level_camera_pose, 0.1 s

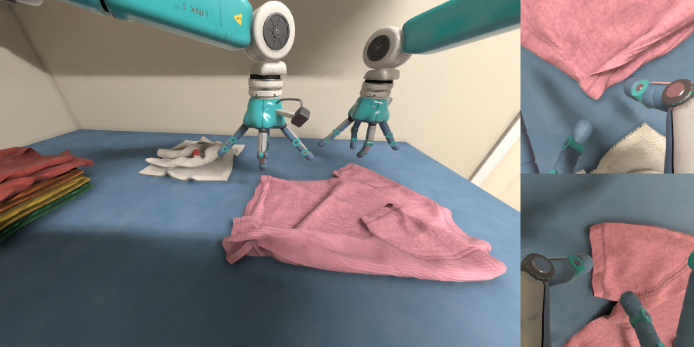R 255 185 423, 0 100 0, -11 0 -99, 37, tips 0 -25 123, 93 0 112, 0 25 123, -93 0 111. L 8 173 339, 0 100 -1, -12 -1 -99, 40, tips 0 27 123, 96 0 108, 0 -27 123, -96 0 109. Base. Head 3 32. Camera 253, 0 53 85, 100 0 0
R564546356500600500489500401037t500500500i500500500m500500500r500500500 L502543335500600499488499401040t500500500i500500500m500500500r500500500 B500500500 E500500

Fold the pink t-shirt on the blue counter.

Ri503500497m500501500r497500497 Li499500501m500499500r499500499 E499500
